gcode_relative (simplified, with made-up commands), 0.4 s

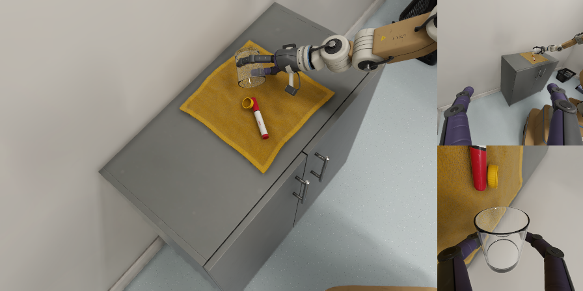R 453 -703 81, 91 -19 -38, 42 31 85, 62, tips 0 -52 146, 0 26 147. L 444 312 336, 32 -87 -37, -91 -39 13, 126, tips 0 75 146, 0 -74 147. Camera 409 -43 908, 12 -46 -88, -99 -4 -11

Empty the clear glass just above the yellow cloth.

T1 G91 G1 X5.9 Y-16.8 Z2.6 A-10.4 B2.3 C3.7 S46.8
